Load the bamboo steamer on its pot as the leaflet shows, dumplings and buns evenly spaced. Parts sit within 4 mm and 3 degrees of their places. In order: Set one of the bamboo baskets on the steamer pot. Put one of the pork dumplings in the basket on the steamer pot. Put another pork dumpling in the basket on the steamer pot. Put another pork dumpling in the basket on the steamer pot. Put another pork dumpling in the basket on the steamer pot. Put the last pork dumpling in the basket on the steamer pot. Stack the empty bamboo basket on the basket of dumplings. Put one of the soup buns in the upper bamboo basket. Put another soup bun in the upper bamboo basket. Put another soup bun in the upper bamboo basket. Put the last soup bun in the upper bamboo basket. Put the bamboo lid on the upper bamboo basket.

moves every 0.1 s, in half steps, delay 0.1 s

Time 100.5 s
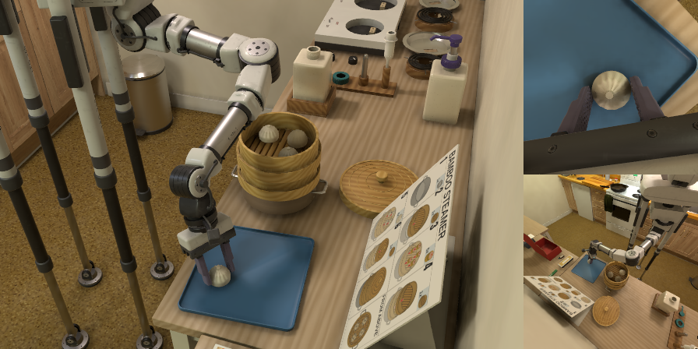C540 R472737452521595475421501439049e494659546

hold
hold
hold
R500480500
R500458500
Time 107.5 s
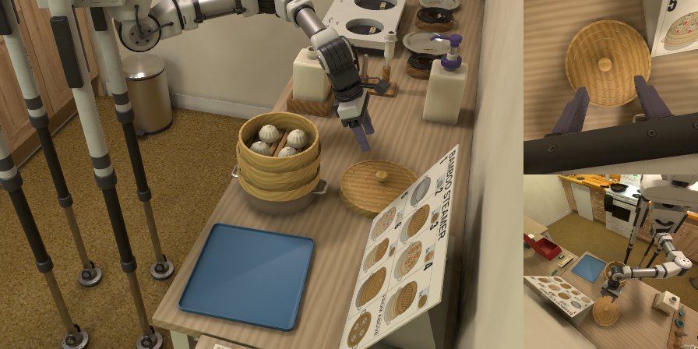C540 R561701523538592489470500405060e503644612

R553566498498516498500
R531552499498510498500
R514540498
R504520499
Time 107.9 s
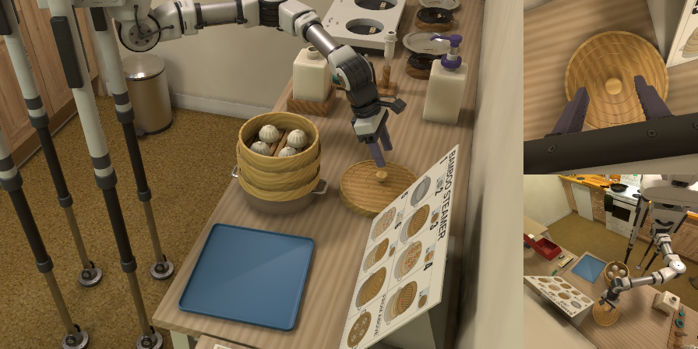C540 R571713524537591484461500408060e504653610

R500508498
hold
hold
R500512500
R500528500
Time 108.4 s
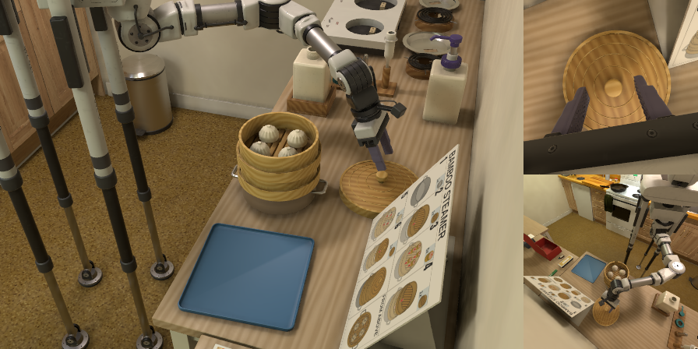C540 R571715523538591484461500408060e504654610

R500542500500502500500
R500548500
R500544502
R500536500
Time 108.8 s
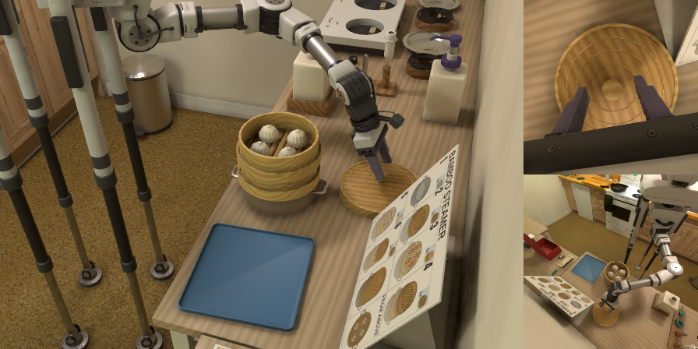C540 R571722523537591484460500408060e504658610

R500528500
R500522500
hold
hold
